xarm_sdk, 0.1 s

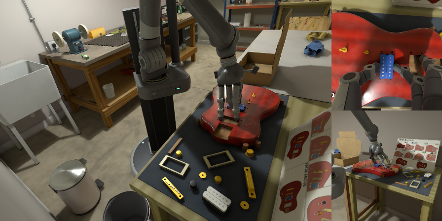R 423 276 930, 21 16 -96, 67 -75 2, 33, tips 0 -30 175, 30 95 176, 0 27 179, -30 101 175. Base. Camera 995 -121 1386, -81 13 -58, 24 96 -11
arm.set_servo_cartesian([423.1, 276.1, 929.7, 178.9, -15.2, 42.1])
arm.set_gripper_position(185)
arm.move_thumb(0.0, -29.6, 175.2)
arm.move_index(30.3, 94.8, 176.4)
arm.move_middle(0.0, 26.9, 178.8)
arm.move_ring(-30.3, 100.5, 174.9)
base.move(0.0, 0.0, 0.0)

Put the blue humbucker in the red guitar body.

arm.set_servo_cartesian([423.1, 276.3, 929.6, 178.8, -15.2, 42.2])
arm.set_gripper_position(207)
arm.move_thumb(0.0, -32.6, 175.2)
arm.move_index(30.3, 94.7, 176.4)
arm.move_middle(0.0, 28.9, 177.8)
arm.move_ring(-30.3, 102.2, 174.4)
